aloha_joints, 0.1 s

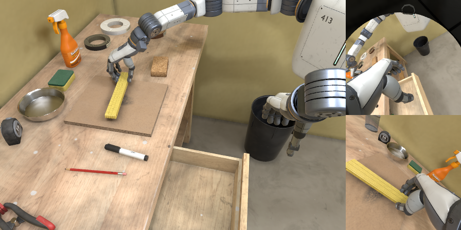R joints 78 49 -78 58 -124 56 -130, 622 -389 214, 9 5 -100, 85 -52 5, 28, tips 16 19 125, 21 63 126, 4 62 125, -12 60 122, -27 57 109. L joints 98 35 -82 61 126 -110 -90, 448 165 348, -1 5 -100, 62 79 3, 74, tips 15 -2 124, 21 -91 126, 3 -92 126, -12 -92 122, -28 -91 108. Torso joints 571. Camera 857 351 779, -37 -60 -71, -85 52 0
[1.703, 0.607, -1.434, 1.061, 2.196, -1.914, -1.572, 0.77, 0.015, -0.002, 0.124, 0.021, -0.091, 0.126, 0.003, -0.092, 0.126, -0.012, -0.092, 0.122, -0.028, -0.091, 0.108, 1.356, 0.852, -1.360, 1.015, -2.166, 0.976, -2.267, 0.29, 0.016, 0.019, 0.125, 0.021, 0.063, 0.126, 0.004, 0.062, 0.125, -0.012, 0.060, 0.122, -0.027, 0.057, 0.109, 0.571]

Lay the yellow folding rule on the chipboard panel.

[1.703, 0.608, -1.434, 1.061, 2.196, -1.914, -1.572, 0.77, 0.015, -0.002, 0.124, 0.021, -0.091, 0.125, 0.004, -0.092, 0.126, -0.012, -0.092, 0.122, -0.028, -0.091, 0.108, 1.354, 0.856, -1.360, 1.022, -2.167, 0.976, -2.262, 0.14, 0.016, 0.052, 0.115, 0.020, 0.045, 0.119, 0.005, 0.052, 0.122, -0.012, 0.055, 0.120, -0.027, 0.057, 0.109, 0.571]
